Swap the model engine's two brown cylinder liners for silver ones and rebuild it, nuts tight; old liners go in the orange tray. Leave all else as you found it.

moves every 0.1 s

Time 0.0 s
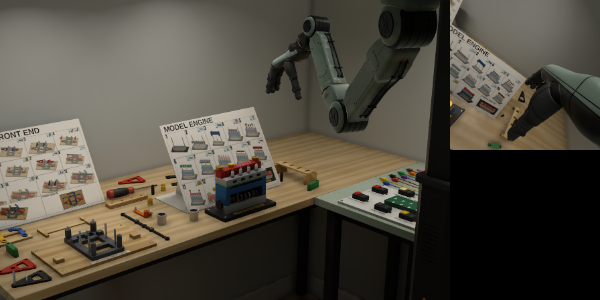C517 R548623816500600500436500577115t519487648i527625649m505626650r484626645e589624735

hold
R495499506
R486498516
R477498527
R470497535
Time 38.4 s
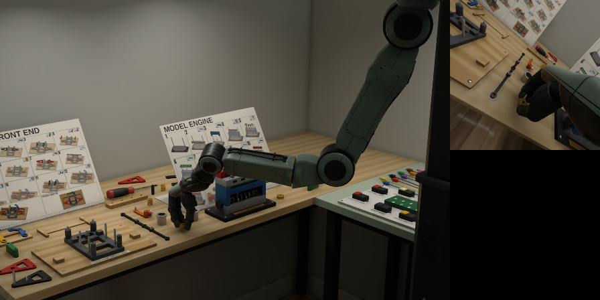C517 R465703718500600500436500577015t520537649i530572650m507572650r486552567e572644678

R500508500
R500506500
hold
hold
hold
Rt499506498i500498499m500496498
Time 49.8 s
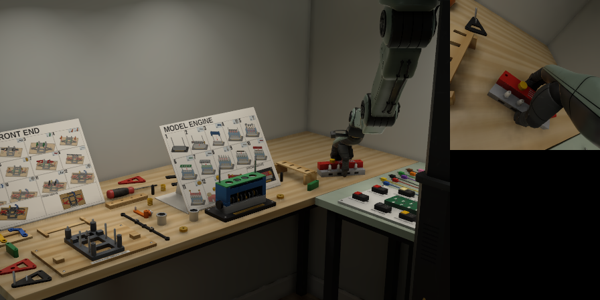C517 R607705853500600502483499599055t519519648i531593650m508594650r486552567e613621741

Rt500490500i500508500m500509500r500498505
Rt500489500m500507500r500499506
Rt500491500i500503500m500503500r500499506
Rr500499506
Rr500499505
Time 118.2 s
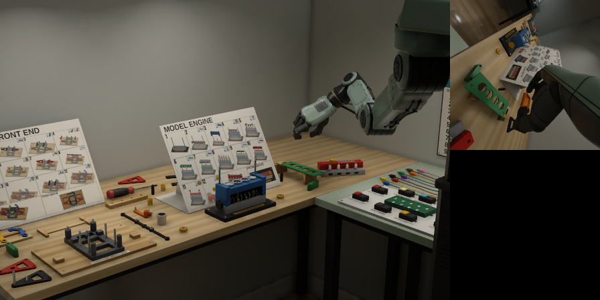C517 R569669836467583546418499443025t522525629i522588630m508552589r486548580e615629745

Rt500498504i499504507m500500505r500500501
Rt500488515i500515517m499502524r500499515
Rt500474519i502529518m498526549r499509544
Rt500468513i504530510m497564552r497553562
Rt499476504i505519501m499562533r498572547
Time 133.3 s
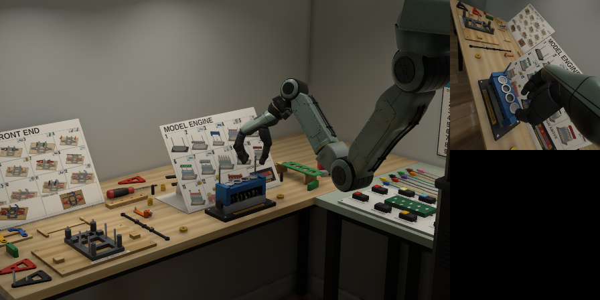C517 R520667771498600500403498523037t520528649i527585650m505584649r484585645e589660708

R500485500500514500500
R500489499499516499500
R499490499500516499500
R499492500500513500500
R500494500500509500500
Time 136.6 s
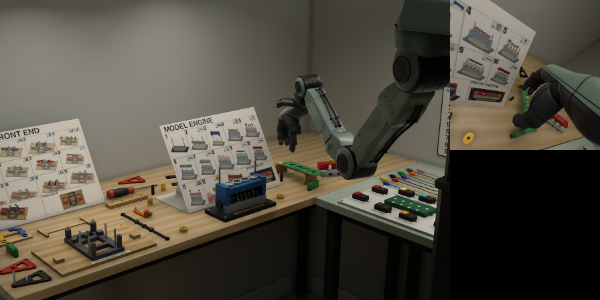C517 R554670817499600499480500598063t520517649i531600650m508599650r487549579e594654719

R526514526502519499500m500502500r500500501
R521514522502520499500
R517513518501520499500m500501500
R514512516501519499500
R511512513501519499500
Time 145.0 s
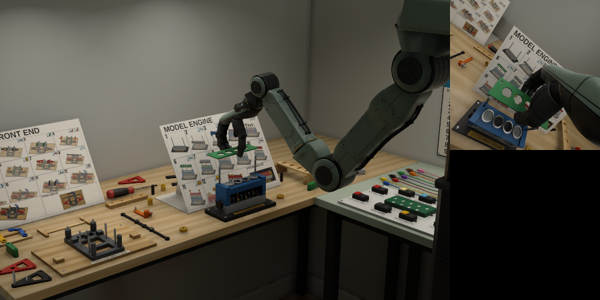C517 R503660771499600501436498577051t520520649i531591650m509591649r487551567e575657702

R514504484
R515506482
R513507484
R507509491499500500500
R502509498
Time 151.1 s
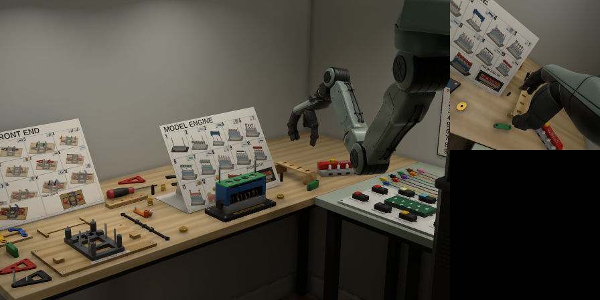C517 R566664816499600500441499580069t520512648i531600650m509601650r487549580e605653724

R539515534501506500500
R538517533501508500500
R537520533501510499500
R535522533501511499500
R534524532501513499500
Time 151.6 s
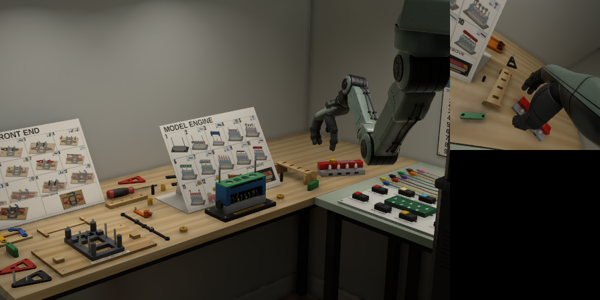C517 R590675836499600499455500589069t520512648i531600650m509601650r487549580e614647731

R533525532502515499500
R531527532502516499500
R527525528502515500500
R520521522502512500500
R513514514502508499500
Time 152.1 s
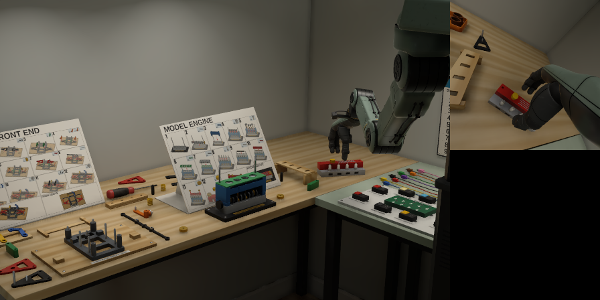C517 R605688851499600500478500597069t520512649i531600650m509601650r487549580e618640737

R505505506
hold
R498500499
hold
hold
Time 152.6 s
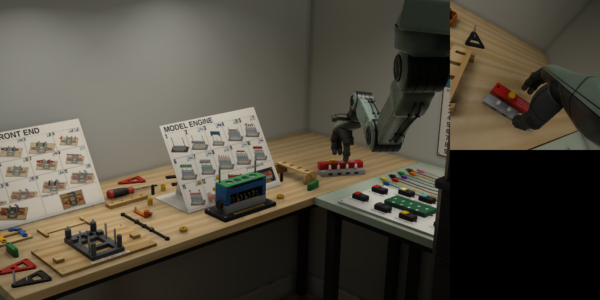C517 R607690853500600502482498598069t520512649i531600650m509601650r487549580e618640738

hold
hold
R500513500
R500526499
R500530499
R500525500500501500500
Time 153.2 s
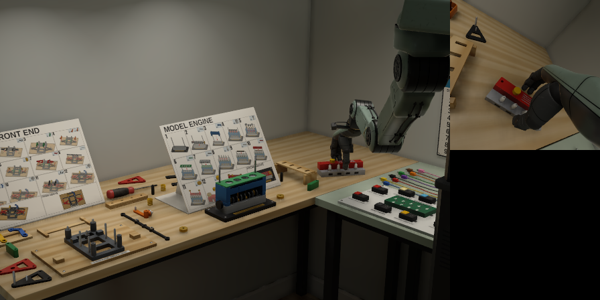C517 R607698853500600501482499598069t520512649i531600650m509601650r487549580e618641737

R500518500
R500511499
R500505499
hold
hold
Rt500502500i500498500m500498500
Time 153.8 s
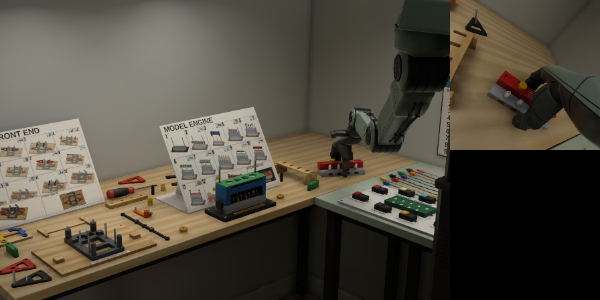C517 R607705853500600501483499599069t520512649i531600650m509601650r487549580e618640737

Rt500506500i500495500m500494500
Rt500509500i500492500m500491500
Rt500511500i500490500m500490500
Rt500509500i500495500m500494500
Rt500498500i500499500m500499499
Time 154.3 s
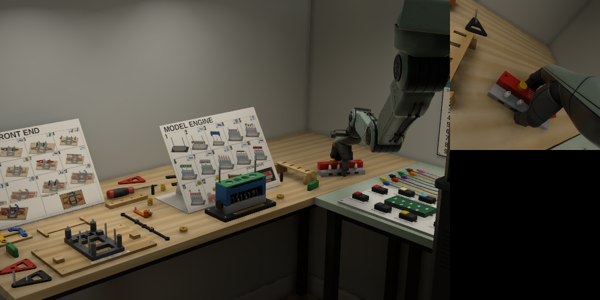C517 R607705853500600501483499599054t520519649i531592650m509592650r487549580e618640737

R500500500t500507499i499496499m499495498r500500499
Rt501517497i499491498m499490497r500500496
Rt502526495i499488498m499487497
Rr500500496
Rt502526495i499487498m500487497r500500497
Rr500500497
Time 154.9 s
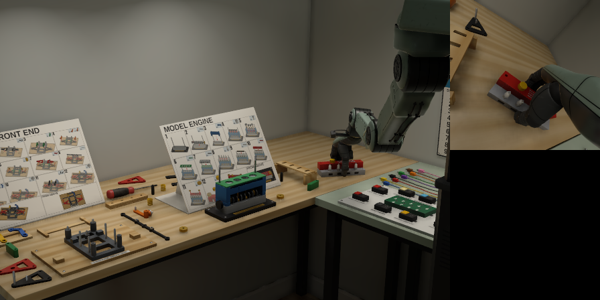C517 R607705853500600501483499599050t520521648i531590650m508590650r487549574e618640737

Rr500500497
R500498500r500501497
R500491500
R500481500r500501497
R500474499500499500500
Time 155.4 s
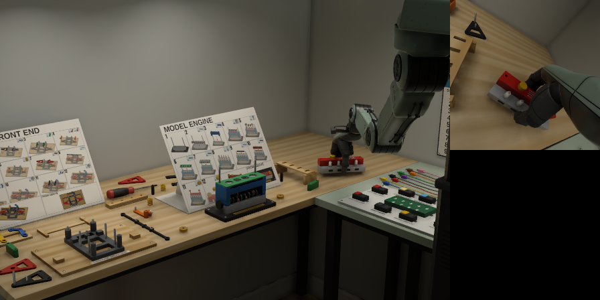C517 R607700853500600502483499599050t520521649i531590650m509590650r487550569e618641737

R500470498500497500500
R496463494500494500500r500502498
R489458489500492500500
R480459482500491500500
R471464477499491500500
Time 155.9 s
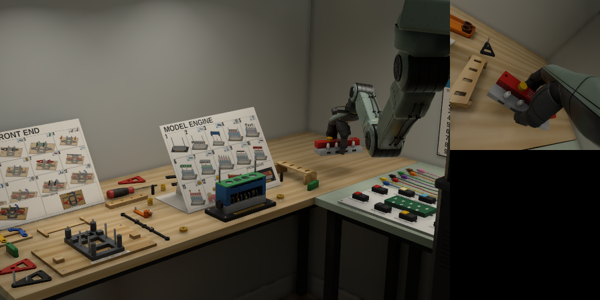C517 R601680847500600502471498596050t520521649i531590650m509590650r487552567e617643735

R465470474499492500500
R462474473499493500500
R460479471499494500500
R458481471499494500500
R457484470499494500500
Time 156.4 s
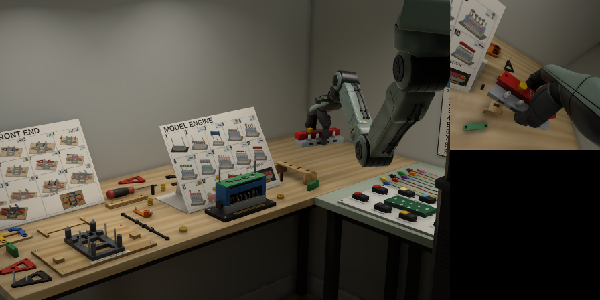C517 R580668832500600502459498591050t520521649i531590650m509590650r487552567e609649729

R457485471499495500500
R457488470498495500500
R457489470499495500500
R457490469499496501500
R457490468499496501500
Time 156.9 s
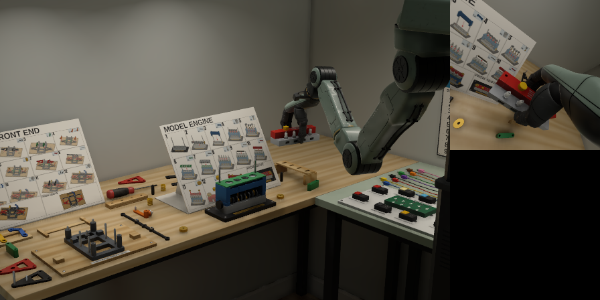C517 R556662815499600502452498588050t520521649i531590650m509590650r487552567e599652723

R458491468499495500500
R459493467499495500500
R459494467500496500500
R460495466500496500500
R460495466499495500500
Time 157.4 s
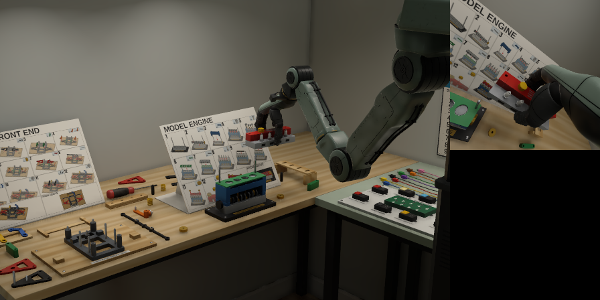C517 R533659797500600502445499583050t520521649i531590650m509590650r487552567e588655715

R460496466499496500500
R460497466500496500500
R461497465500496501500
R462498465499496501500
R464499466499496500500
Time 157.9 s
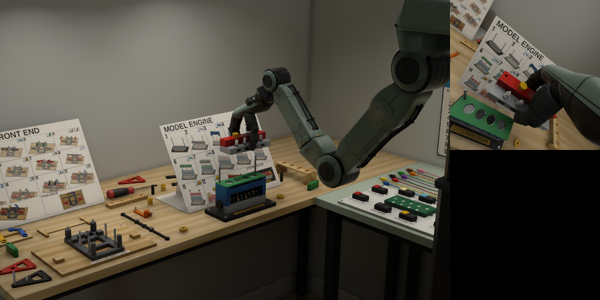C517 R512658778499600501439499579050t520521649i531590650m509590650r487552567e578656707

R470500472500496500500
R478500480
R489499489
hold
R500499500
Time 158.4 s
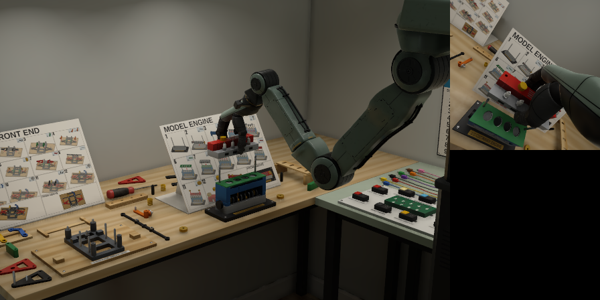C517 R503658770500600501436499577050t520521649i531590650m509590650r487552567e574656703

hold
R500499500500499500500
hold
hold
R508500491
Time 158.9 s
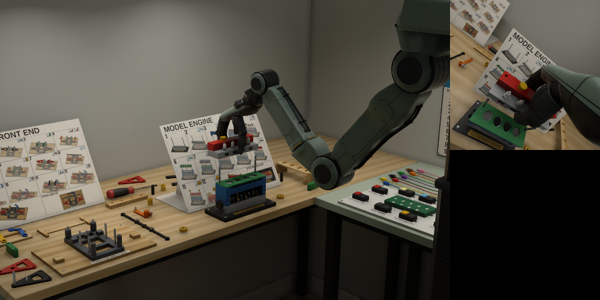C517 R504658770499600501436499577050t520521649i531590650m509590650r487552567e574656703

R514503483
R514505482
R512506485
R507507491
R503507497
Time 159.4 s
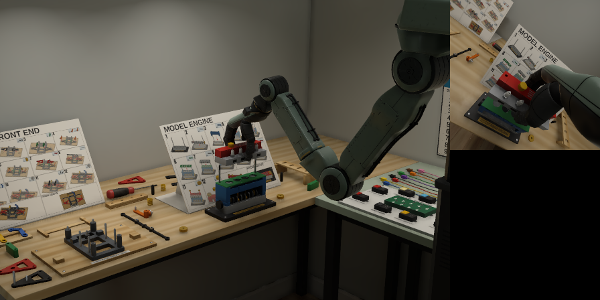C517 R510662763499600502436498577050t520521649i531590650m509590650r487552567e579661697

R501505500
R500503500
R500501500500499500500
R500501500
R500501500
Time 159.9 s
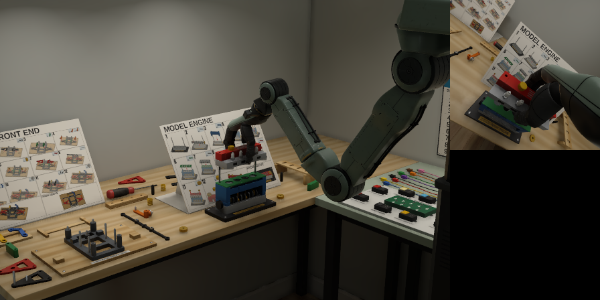C517 R510664763499600501435499576050t520521649i531590650m509590650r487552567e580662696

R500502500
R500502500
R500502500
hold
hold
hold
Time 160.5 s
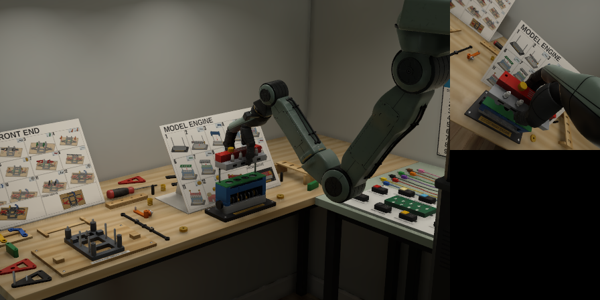C517 R510665763499600501435499576050t520521649i531590650m509590650r487552567e581663696

R500502500
R500504500t500526494i499488498
R501506500
R501506500
R500505500
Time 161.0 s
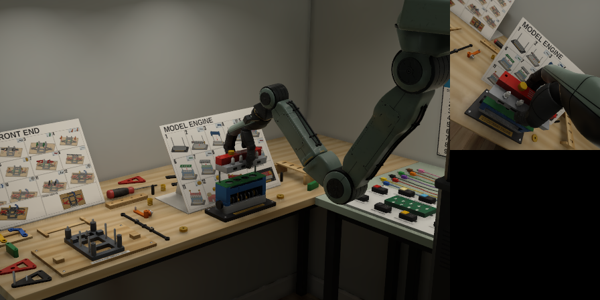C517 R510668763499600501435498576050t520521648i531590650m509590650r487552567e582663695

R500506500
R500511500
R500513500
R501514500
R500521500
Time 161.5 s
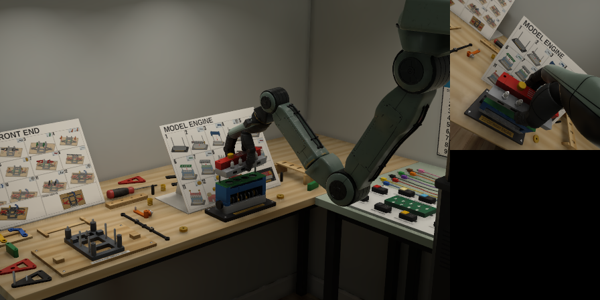C517 R510670763498600503435497576050t519521648i531590650m509590649r487552567e583664693

R500524500t502526495i499488498m499487497
R501526500
R501529500
R500530500
hold
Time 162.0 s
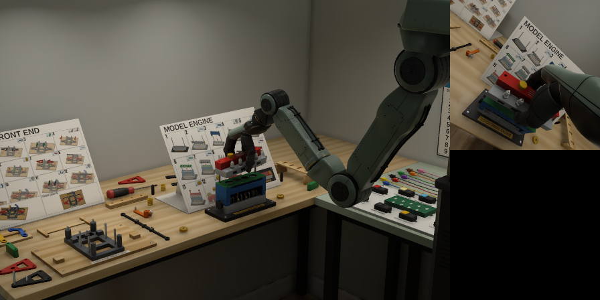C517 R509671763498600505435495576050t520520648i531589649m508589649r487552567e584665692

hold
R501525500
R501519500
R501514500
R501509500
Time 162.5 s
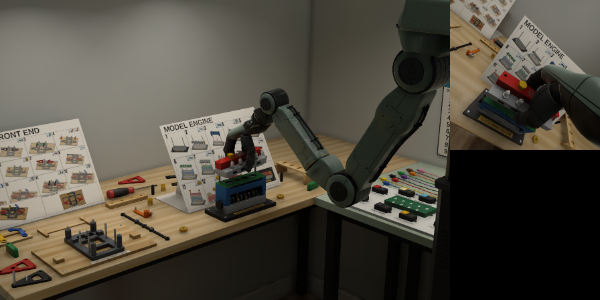C517 R510670763499600504435496576050t520520648i531589650m508589649r487552567e583665693

R501504500
R501500500
R501499500
hold
hold
R501498500498501500500
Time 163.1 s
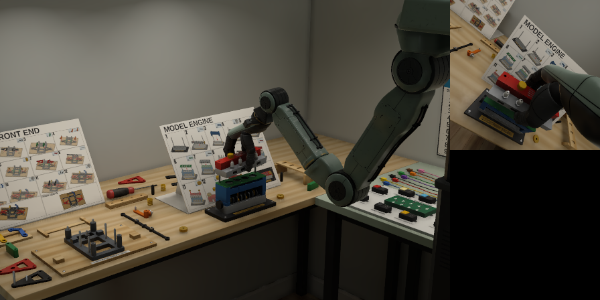C517 R510670763499600502435498576050t520520649i531589650m508589649r487552567e583665693

R501496500497501501500
R501495500496500502500
R502494500496500503500
R501493500497501503500
R501493500497501502500
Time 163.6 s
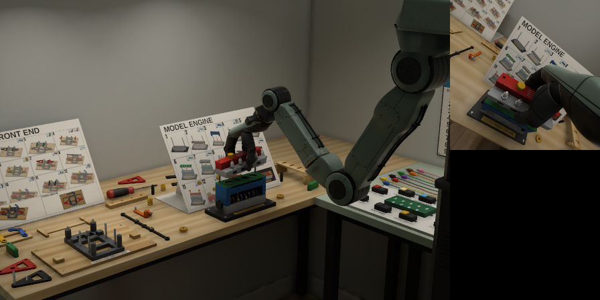C517 R510670763496600498435499576050t519520649i531590650m508590650r487552567e584664694

hold
R501495500
R501497500499500501500
R501498500
R501499500
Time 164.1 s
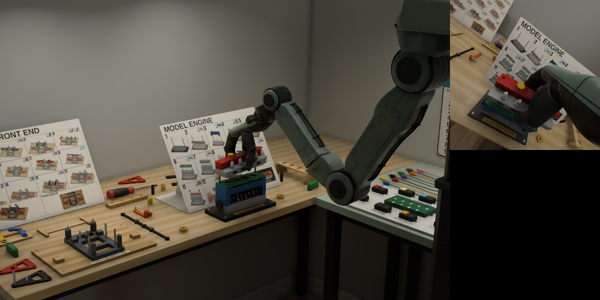C517 R510670763495600497435499576050t519521649i531590650m508590650r487552567e584664695

R501500500
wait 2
R501499500t503533492i498483497m499483495
R501497499499501500500t504535491i498482496m499482494
R502496499499502501500t504537490i498480495m499480493
R502495498
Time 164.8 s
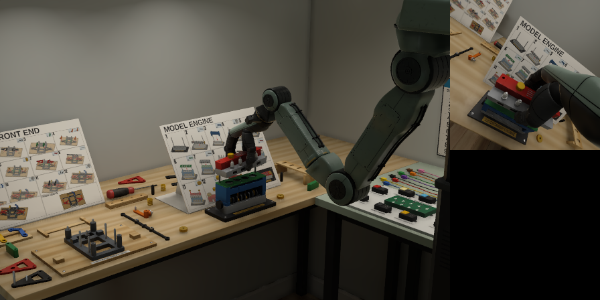C517 R510670763495600497436499577050t519521649i531589650m508590650r487552567e584664694

R502493498498502502500
R502492499497502502500
R503491499497501502500
R503490499497500503500t505534491i498482496m500481494
R502489500497499504500t504531493i498484497m500483495
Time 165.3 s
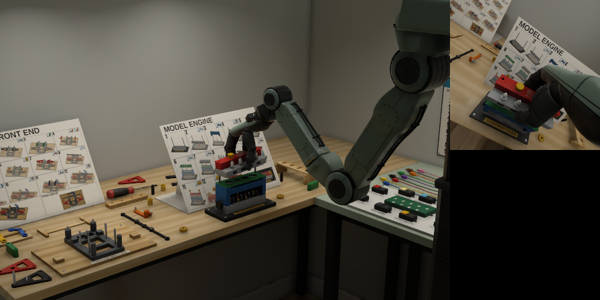C517 R510669763493600494437500577050t518521649i531590650m508590650r487552567e584664695

R502489500497499504500t503529493i499485497m500484495
Rt503527494i499486497m500485495
R501490500t502525495i499486498m500486496
R501490500499500502500t502524495i499487498
Rt502523495
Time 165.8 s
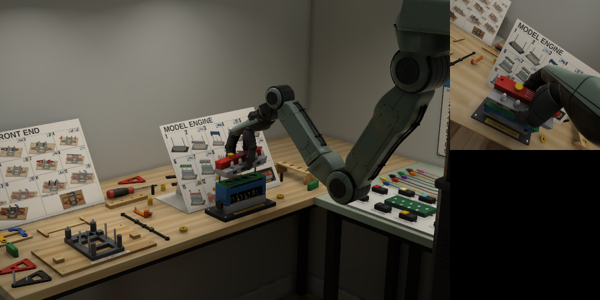C517 R510668763490599492436500577050t519521649i531590650m508590651r487552567e585664696

Rm500487496
hold
R501493499t502519497i499490498m500489497
R501495499t501506499i500497499m500496499
R501498499t500499500i500501500m500501500
R501500499
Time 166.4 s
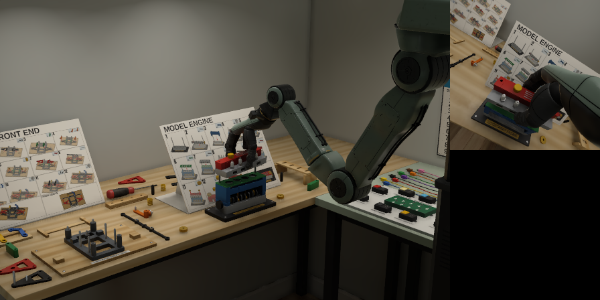C517 R510668763489599492436499577052t519519649i531590650m509591651r487552567e585664696

R501502499i500501500m500501500
Rt500499500i500501500m500501500
Rt500498500i500503500m500503500
Rt500494500i500507500m499507500r500498504
R499501499500500499500t501493499i500508499m499508499r500497507
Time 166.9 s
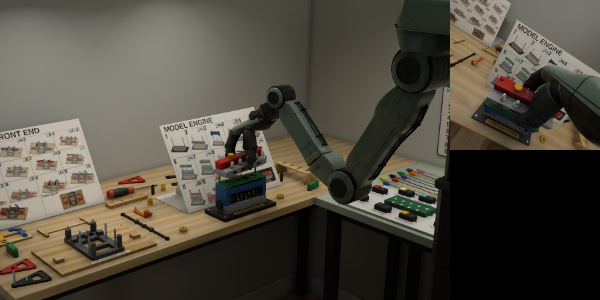C517 R510668763489599492436499577060t519516649i531595650m508595651r487551568e585664696

R494502495502500497500t501494500i500507500m500507499r500497509
R489503490504500496500r500499507
R486503487505500495500m500501500r500500505
R486502487506499495500r500500503
R486502488506499495500r500500502
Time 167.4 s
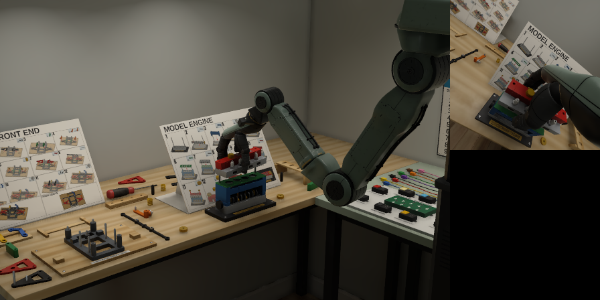C517 R504670757497600500435498576072t519510649i531602650m508602650r487549579e581664692

R486503488506500495500
R486503488506500495500
R488503489505499495500
R493501493
R494503494
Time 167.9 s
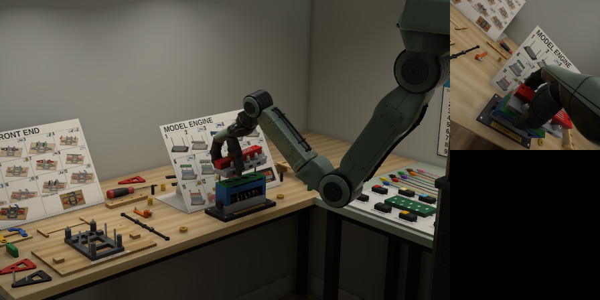C517 R500670754504600508436497576072t520510649i531602650m508602650r487549579e577664689

R494504495500499499500r500499501
R494504495
Rr499499502
hold
hold
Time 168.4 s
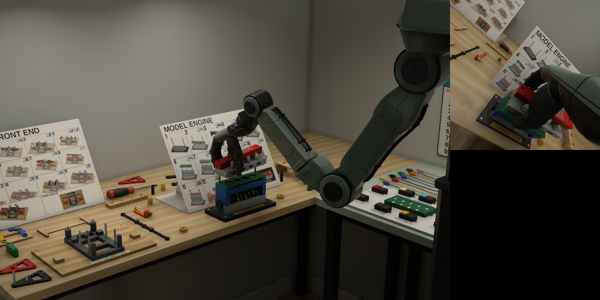C517 R500670754503600508436496577072t520510649i531602650m508602650r486548579e577664688

R494504495r500500502
R494504497
R495504498
R495504498
R495504498
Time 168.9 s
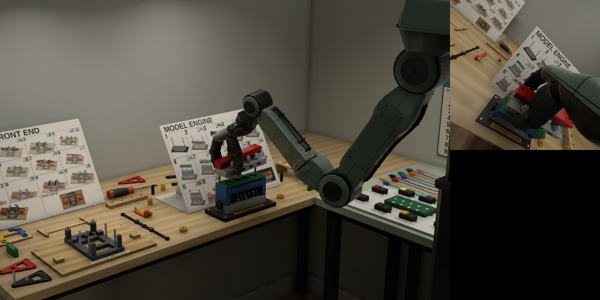C517 R499670754504600508436496576072t520510649i531602650m508602650r486548579e577663689

hold
Rr500501502
hold
hold
hold
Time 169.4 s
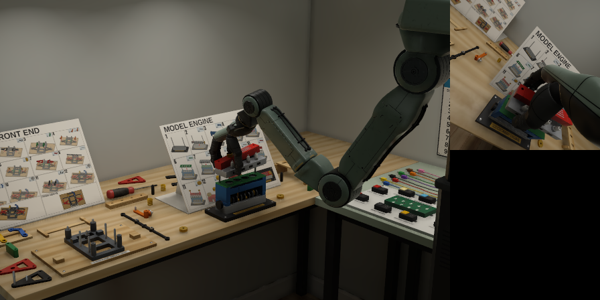C517 R499669755504600508435496576072t520510649i531602650m508602650r487549580e577663689

R497504497r500500501
R498504498
R499504499
R499503499
R500502500
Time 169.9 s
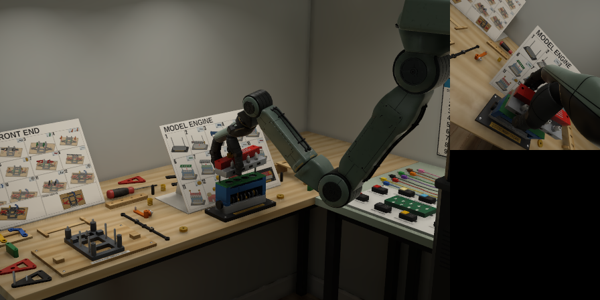C517 R500670755504600508435497576072t520510649i531602650m508602650r487549581e577663689

hold
R501500501r500500499
R502497502
R502492502
R502486501
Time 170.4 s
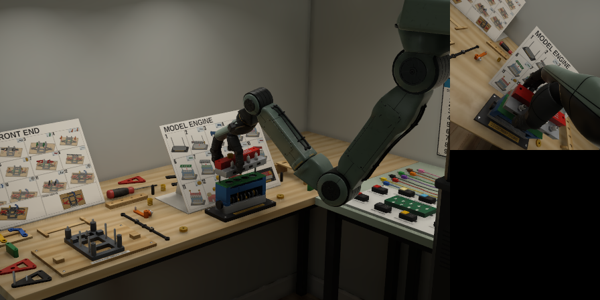C517 R500668755505600508435497576072t520510649i531602650m508602650r487549580e576663690

R500477498
R497470496
R495469494
R495474494
R497486496
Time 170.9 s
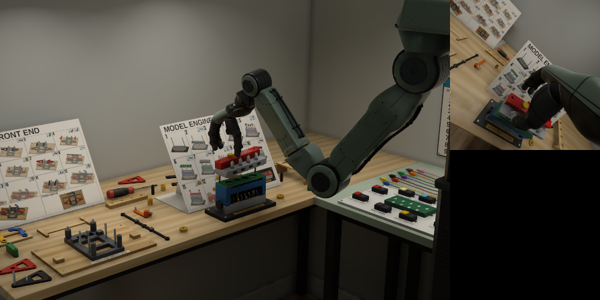C517 R499653753504600508435497576072t520510649i531602650m508602650r487549580e569658693

R499496499
R500500500
hold
hold
R509500508t500498500i499502500m500503500
R519500516501500501500t500496500i499505500m500505500
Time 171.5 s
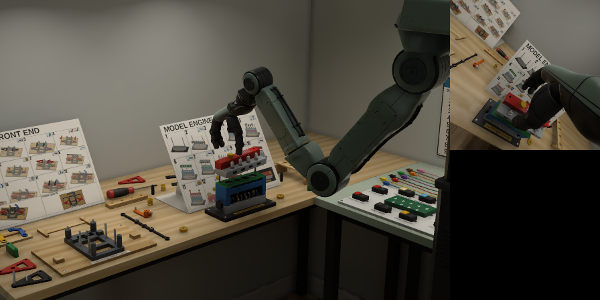C517 R501653755505600508435497576074t519509649i531603650m508603650r487549580e569657694

R527500522
R531500525501500501500
R532500526501500502500
R531501526
R527502523501500501500
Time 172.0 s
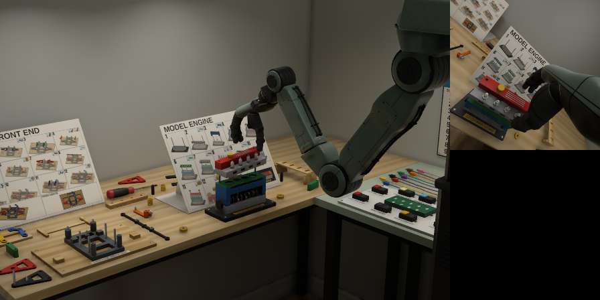C517 R518653769502600510435494575081t519506649i530607650m508606650r487549580e579660700

R522504518502500501500
R514510511
R507514505
R502510502
R500503501
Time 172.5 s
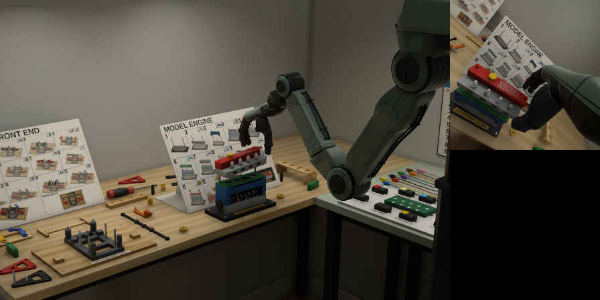C517 R523658773501599511435492575081t519506649i530607650m508606650r487549580e585663699

hold
R500500500
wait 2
R500508500
R500516500499501500500
R500518500
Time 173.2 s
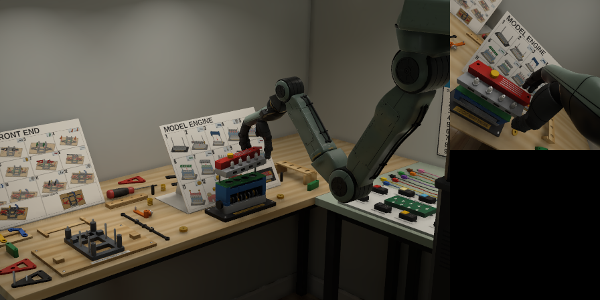C517 R523663773501599510435493576081t519506649i530607650m508606650r487549580e586664698

R500515500
R500511499
R500508499
R500504500
R500501500500500499500
